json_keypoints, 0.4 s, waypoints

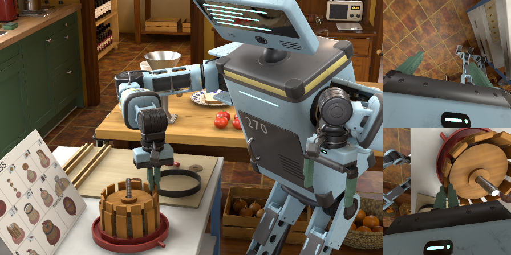R 443 -127 145, 0 0 -100, 96 -28 0, 7. L 306 411 310, -1 0 -100, 0 -100 0, 110. Base. Camera 1270 1205 944, -55 -75 -37, -81 59 0
{"right": {"points": [442.7, -126.9, 264.6, 429.9, -123.4, 144.6, 455.6, -130.9, 144.6]}, "left": {"points": [307.0, 410.8, 430.2, 306.2, 345.8, 310.3, 306.2, 475.8, 310.2]}, "base": [0.0, 0.0, 0.000]}

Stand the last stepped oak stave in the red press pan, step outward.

{"right": {"points": [442.6, -127.7, 244.6, 433.1, -124.3, 124.6, 452.3, -129.8, 124.6]}, "left": {"points": [306.7, 410.4, 430.4, 306.4, 345.3, 310.5, 306.5, 475.3, 310.3]}, "base": [0.4, 0.4, 0.000]}
